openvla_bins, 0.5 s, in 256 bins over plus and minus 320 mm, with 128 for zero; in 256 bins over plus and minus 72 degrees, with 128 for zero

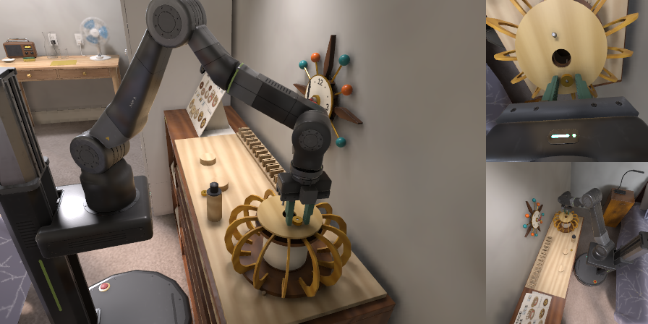R 131 136 724, -4 87 50, 99 -4 15, 32. Base. Camera 655, 4 -87 -49

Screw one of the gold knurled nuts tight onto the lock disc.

128 128 128 130 84 103 1 128 128 128
